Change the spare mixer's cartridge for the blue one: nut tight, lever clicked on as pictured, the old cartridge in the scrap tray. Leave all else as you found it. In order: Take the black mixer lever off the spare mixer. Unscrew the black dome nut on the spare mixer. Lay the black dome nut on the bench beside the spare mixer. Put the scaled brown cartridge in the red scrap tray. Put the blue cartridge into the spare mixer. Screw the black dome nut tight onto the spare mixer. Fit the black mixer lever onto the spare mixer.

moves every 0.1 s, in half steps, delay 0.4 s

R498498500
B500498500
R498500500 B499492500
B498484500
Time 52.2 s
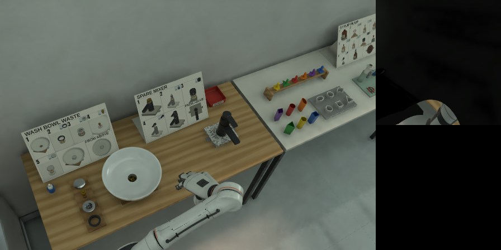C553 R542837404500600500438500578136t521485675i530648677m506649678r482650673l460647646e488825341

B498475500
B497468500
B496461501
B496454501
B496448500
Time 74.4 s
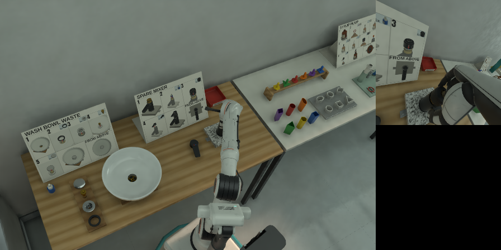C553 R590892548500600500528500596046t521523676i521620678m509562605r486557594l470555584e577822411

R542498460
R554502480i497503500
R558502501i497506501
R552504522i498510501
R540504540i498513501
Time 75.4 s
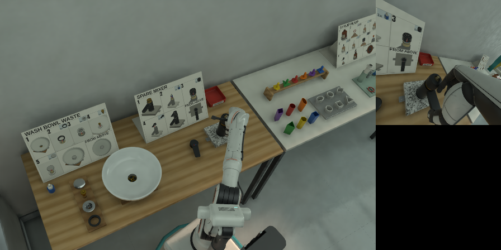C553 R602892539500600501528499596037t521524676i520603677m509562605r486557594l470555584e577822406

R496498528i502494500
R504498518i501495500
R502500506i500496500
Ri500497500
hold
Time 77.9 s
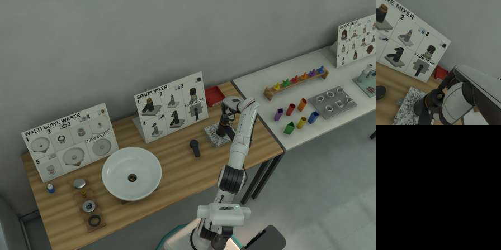C553 R597892553500600501469500595030t522531676i520602678m509564590r486560580l469559573e583825424

R500468498
R500446498
R500430500
R516432514500498500500t501535490
R536444534498496500500
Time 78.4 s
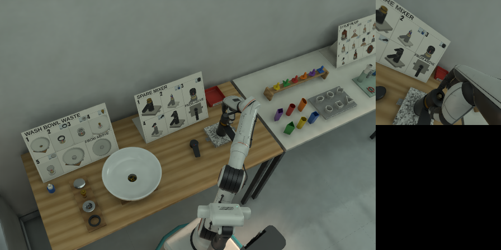C553 R597889553500600500470500595030t522531676i520602678m509564589r485561580l469559573e583825424

R556478554498494500500
R565512563500492500500
R560550557500492502500
R548576544500494500500
R538590534502494500500
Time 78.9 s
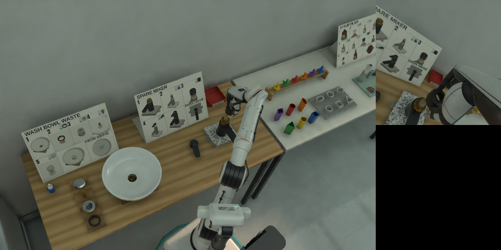C553 R604874560501600500467500594030t521531676i520602678m509564589r485561580l469559573e587828435

R532594530502492500500
R532596528502492500500
R530596528502494500500
R528590524502496498500
R522584518502496498500
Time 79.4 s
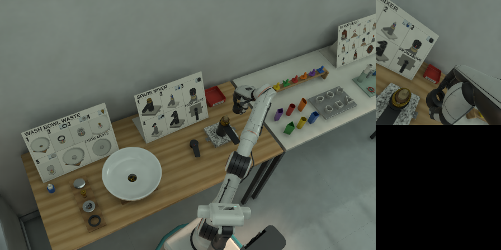C553 R617894573500600499460501592030t521531676i520602678m509564589r485561580l469559573e596838450

R514572510
R506562504502498500500
R500548500
R500534498
R498518496
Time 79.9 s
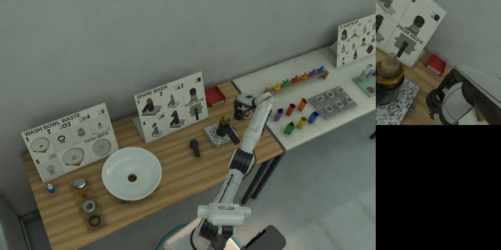C553 R623918579500600499456501590030t521531676i520602678m509564589r485561580l469559573e601846458

hold
hold
hold
Rt500522495i504478495
R500502498t500504500i501496500
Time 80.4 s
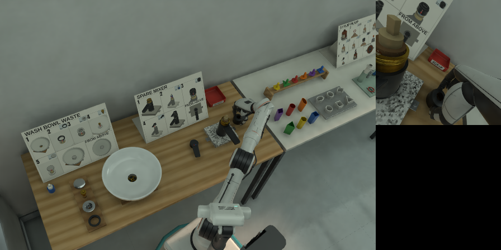C553 R624926579500600500455500589030t520531676i520602678m509564589r485561580l469559573e602847459

Rt500499500i500501500
Rt500499500i499501500
Rt500499500i499501500
R500494500t501498500i500502500
R500474500t501494500i501505500m500499505r500498503l500499502
R498450498502502500500m500499508r501496505l501496504
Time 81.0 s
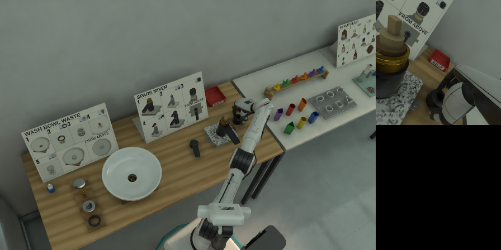C553 R624926579500600500455500589033t520529677i521604678m509564589r485561580l469559573e602847459

R494428496502508504500t501497500i501502500m500499508r500497509l501498507
R488422494504518508500m500500509r500499507l501499504
R478424492508534514500m500500508r500499505l501500503
R470426492512548520500r500500503l500500502
R468428492512556524500m500500503r500500503l500500502
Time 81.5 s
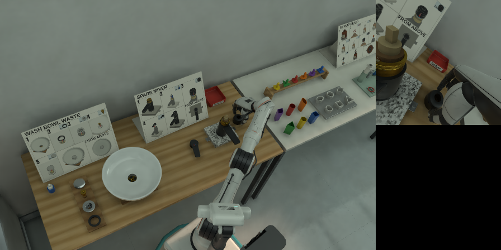C553 R623919579500600501456499590041t521524677i521610678m509562595r486558584l469556576e601845457

R468430494512556524500r500500503l500500502
R470434494512556522500l501500502
R470438494512554522500l501500502
R474446490512548520500l501500502
R476458488510544516500
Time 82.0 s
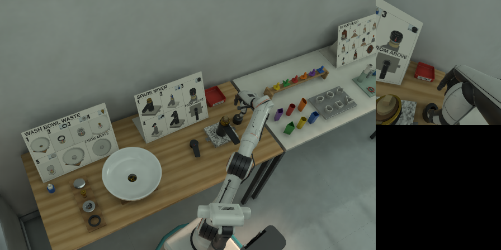C553 R616899578484598512496488599041t522523677i521609678m509562605r486557592l469556581e592832441

R476464486508542514500
R476472480508538514500
R478478476506534512500
R478480472506534512500
R478484470506534512500
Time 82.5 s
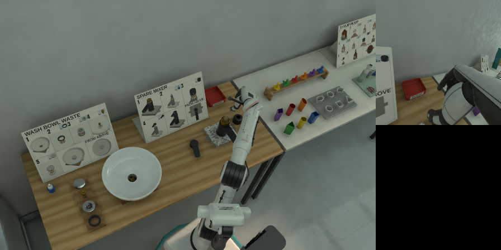C553 R609885577475592532545482588041t522523677i521609678m509562605r486557594l470556584e583825426

R478490464506534514500
R478492460504534514500
R478494456504536514500
R478498450506540514500
R478502444506542516500
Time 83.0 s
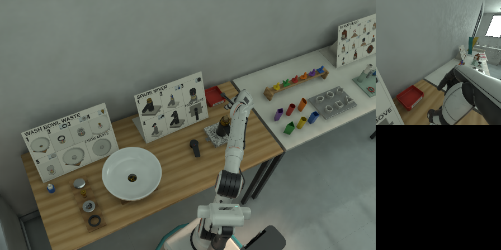C553 R603879571476585547574485566041t522523677i521609678m509562605r486557594l470556584e578822414

R481502440506542516500
R483504440506542516500
R488504460504530512500
hold
hold
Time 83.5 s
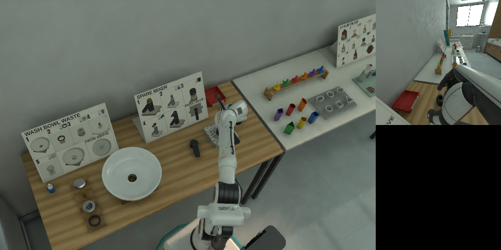C553 R598878558483578560594494534041t522523677i521609678m509562605r486557594l470556584e576822400

hold
R500500498
R500498498
R502506498t500505500i500496500
R506526498t500511500i500490500
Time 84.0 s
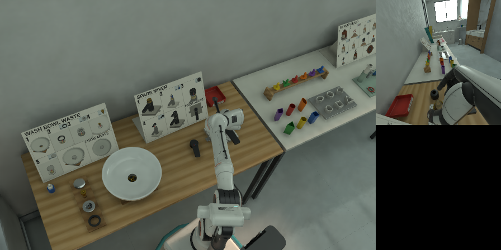C553 R596879551489575565599500517041t522523677i521609678m509562605r486557594l470556584e576822398

R508540498t500512500i500488500
R506540500t500511500i500488500
R502532500t499510500i500488500
R500526498t500510500i501488500
R500520498t500510500i501489500
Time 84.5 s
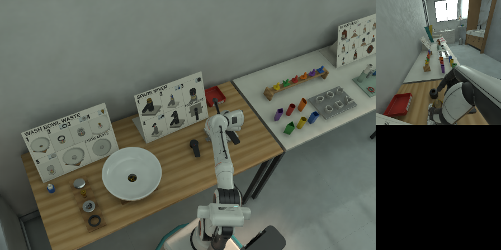C553 R597884551488575565598500517027t522533677i522600678m509562605r486557594l470556584e576822398

Rt500509500i500494500
Rt500500499i500496499
Rt500507497i501490496m500500498r500501498l500500498
Rt501513495i503484494m500499495r500500496l500500496
Rt501517495i503482494r500500496l501501496
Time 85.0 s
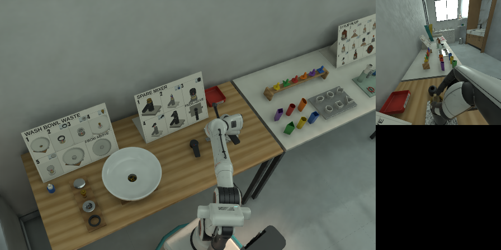C553 R598890551488575565598500517007t522545677i522587679m509562605r486557594l470556584e576822400

R500494498m500500495r500500496l501501496
R500478498m500500495r500500496l501501497
R500456502r500501496l500501497
R498438508m500500496r500501496l500501497
R496440528m500500496r500501496l500501497
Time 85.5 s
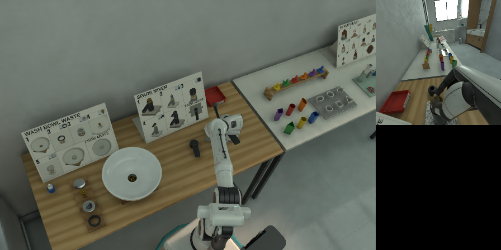C553 R598890551488575565598500517006t521545676i522585678m509562600r486557589l470557580e576822400

R493464564500498500500
R491490596500496500500m500500496r499501497l500501497
R489504606502494500500
R489510606502494500500m500501497r499502498l500501498
R491522602502494500500
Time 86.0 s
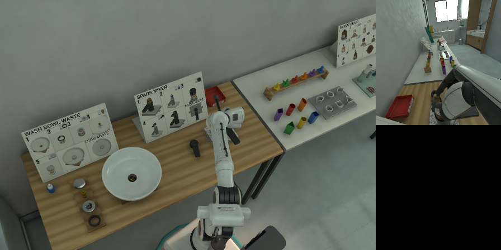C553 R597877558488576564598500518006t521545676i522584678m510562593r486558583l470558575e576822405

R491536598
R493548588504496500500m499501499r500502499
R491560582504494498500
R493568580504494498500
R493570574504496500500
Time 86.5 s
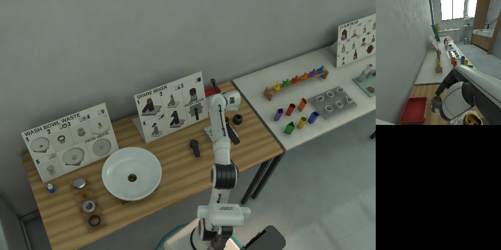C553 R593882587485577563597501522007t521545676i522584678m510563590r485560580l469560572e575827432

R493566568504496500500
R495558562504496500500
R496550552
R498536538504498500500
R498516516
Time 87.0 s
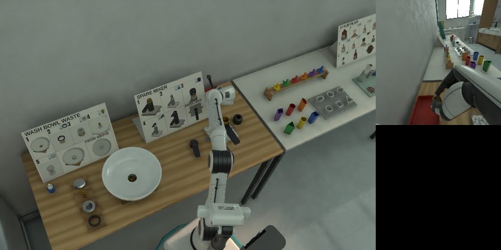C553 R591900608482576562596500527007t521545676i522584678m509564589r486561579l469560572e575838454

R500500500502500500500
hold
hold
R500498498
R500498498
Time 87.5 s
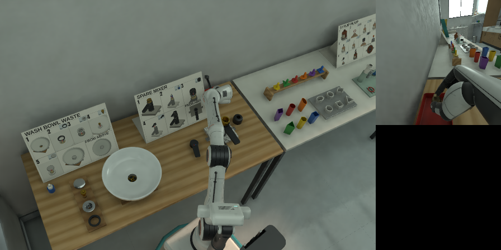C553 R590909617481576563596500529007t521545676i522584678m509564589r486561579l469560572e574845462

R500514498
R500536496
R502544496
R502536496
R500528496
R500520498
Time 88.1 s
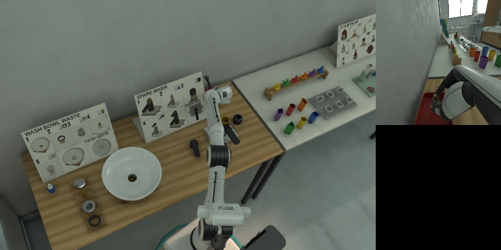C553 R590913617481576563596500529007t521545676i522584678m509564589r486561579l469560572e574845463

R500510498
hold
hold
Rt501514496i502486496
R498508498t500506498i501494498
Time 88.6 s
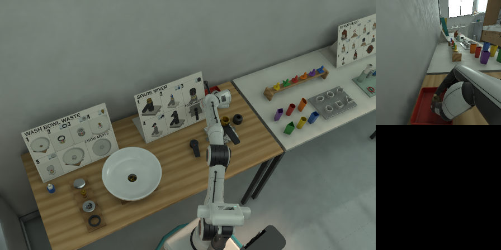C553 R590919617481575563596500529007t522545676i522584678m509564589r486561579l469560572e575846464

Rt500499500i500501500
hold
Rt500498500i500501500
R500500496t499498500i499502500
R502480490t500495500i499505500m500500501r500500501l500500501
R504454480500498500500t499489500i499513500m500500503r500500504l500499502
R504426468500494500500t499486500i499517499m500498510r500499506l501497507
R504414458498490500500t499486500i499516500m500499506r500497510l502496507
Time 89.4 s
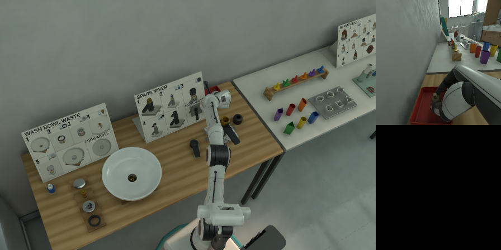C553 R590920617481575563596500529010t523543676i523586678m509564589r486561579l469560572e575847464

R498410450494482498500t500492500i500509500m500499509l501498507
R495408442492476496500m500500508r500500503l500501504
R495410438492472496500m500499507r500500503l500500503
R489412436492470498500m500500503
R475418434490468498500l501499502
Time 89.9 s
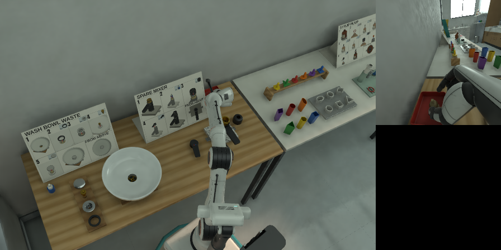C553 R591904609478576561594500534037t521526676i521607678m509563597r486558589l470556580e576837452

R461430432490466496500r500499501
R443446429494466494500r500499501
R431462429496466492500
R421478433496468492500
R413490435496472492500
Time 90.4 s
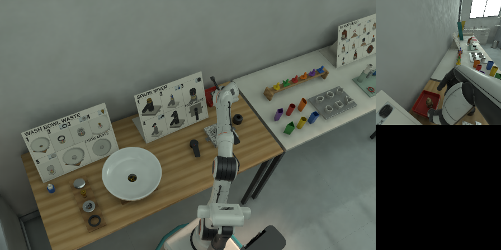C553 R586882592466581549582499558039t522524676i521608678m509562605r486558593l470555584e578827434

R411498439496472494500
R409502441496472494500
R409504441496472494500
R407504441496472494500
R408504443496472494500
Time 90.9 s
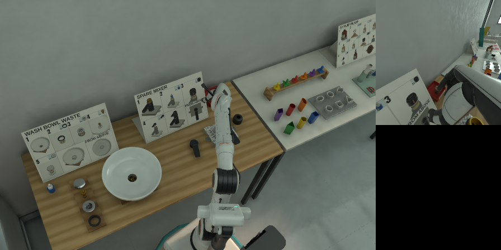C553 R566875573462585537562495578039t522524676i521608678m509562605r486557594l470555585e576823417

R408506443496470494500
R409506441498470494500
R407504441498472492500
R407504441496472492500
R407504441496472494500
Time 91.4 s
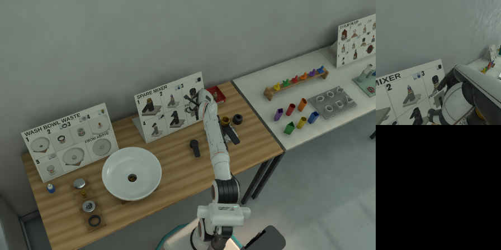C553 R542876557460588525540492591039t522524676i521608678m509562605r486557594l470555585e575822406

R406504443496472494500
R407504441496472494500
R407504441496472494500
R409504441496472494500
R408504443498472494500
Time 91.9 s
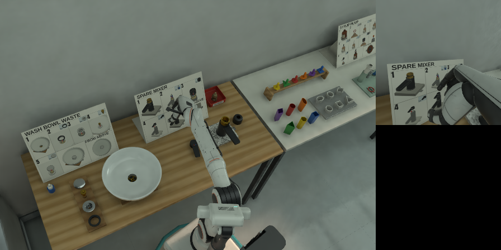C553 R517878540463592514516491598039t522524676i521608678m509562605r486557594l470555585e576822401

R406504443498472494500
R407504441496472494500
R407506441496472494500
R407506441496472494500
R407506441496472494500
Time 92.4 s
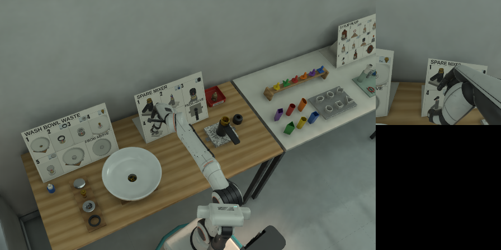C553 R493879524468595504490492599039t522524676i522608678m509562605r486557594l470555585e576822402

R404508443496472494500
R406510443498472494500
R404514443498472494500
R407516441496472496500
R406518443498472496500
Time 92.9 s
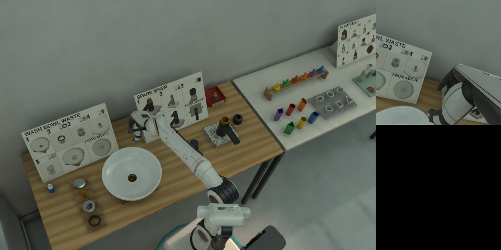C553 R468881507476597495465496594039t522524676i522608678m509562605r486557594l470555585e571822408

R408518445502472496500
R406522443504472498500
R406524443504472498500
R406526445506472498500
R408528447506474498500
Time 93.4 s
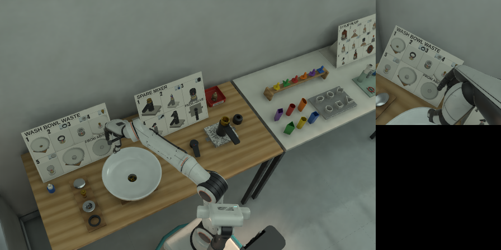C553 R443885491485598490442500581039t522524676i522608678m509562605r486557594l470555585e559824414

R410530445504474500500
R410530447504474500500
R410530447506474498500
R408532447506472498500
R408532447504472500500
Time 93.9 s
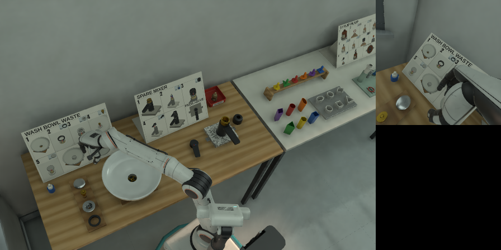C553 R418892477492599492423499564039t522524676i522608678m509562605r486557594l470555585e543830419

R410532447504474500500
R416530449506476500500
R420528453504476500500
R432524461504480500500
R446520470502484500500
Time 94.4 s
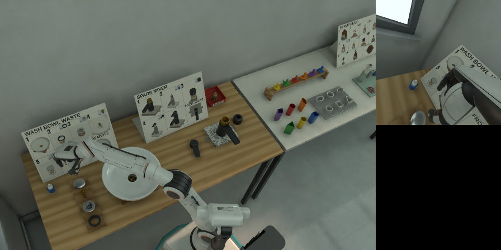C553 R396900464497600495410500544039t522524676i522608678m509562605r486557594l470555585e527839421

R470510480
R490502494500498502500
hold
R502498500
R504502500t500503500i500498500
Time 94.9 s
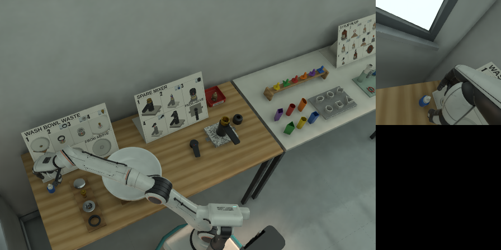C553 R376908452501600500403501524039t522524676i522608678m509562605r486557594l470555585e508857422

R504518494t500509500i500492500
R504536490500500502500t500512500i500489500
R502542492t500511500i500489500
R504534498t500510500i500489500
R502524498t499509500i500488500
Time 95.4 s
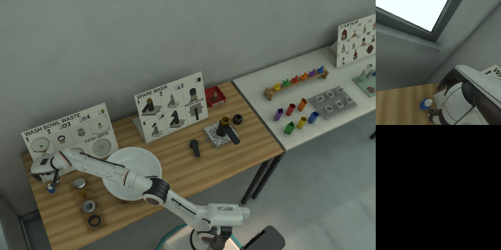C553 R376909452500600500403500524037t522526676i522607678m509562605r486557594l470555585e508856421

R502518498t500509500i501488500
R502510500t500509500i500495500
R504502500t500499500
Rt501507497i502490496m500500498r500500498l500500498
Rt501515494i503480493m500499495r500500496l501500496
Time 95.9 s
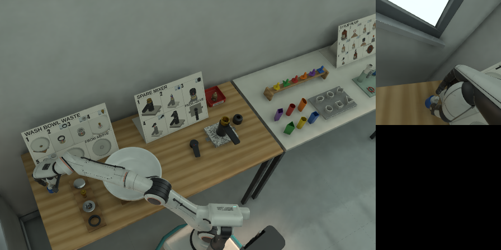C553 R375918450500600500403500524010t521544676i522588678m509562605r486557594l470555585e509855421

Rt503523492i504476491r500500496l501501496
R502492500i503478492m500500495r500500496l501501496
R502474500t503523492m500500495r500500496l501501496
R506452502i504478492r500501496
R526440514500508500500t502523493m500500496r500501496l500501497
